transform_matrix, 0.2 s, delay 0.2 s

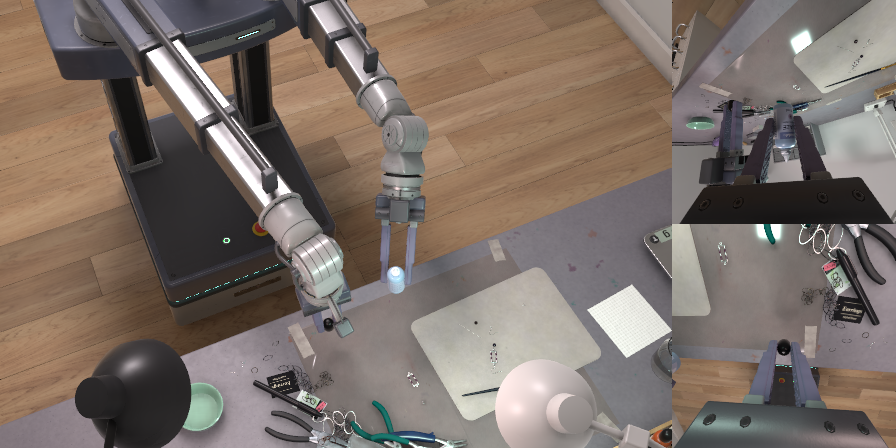R 774 -16 66, -1 10 -100, -8 -99 -10, 19. L 772 109 142, 66 -33 -68, 52 85 9, 28. Camera 1324 -283 1327, -49 24 -84, 41 91 3
right matrix: 0.997 -0.081 -0.012 0.774 -0.079 -0.992 0.098 -0.016 -0.020 -0.097 -0.995 0.066; gripper: 0.019
left matrix: -0.546 0.516 0.660 0.772 0.410 0.852 -0.326 0.109 -0.730 0.093 -0.677 0.142; gripper: 0.028

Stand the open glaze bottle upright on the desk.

right matrix: 1.000 -0.017 0.007 0.773 -0.017 -1.000 0.001 0.001 0.007 -0.001 -1.000 0.065; gripper: 0.015
left matrix: -0.513 0.419 0.749 0.769 0.239 0.908 -0.344 0.113 -0.824 0.003 -0.566 0.167; gripper: 0.024
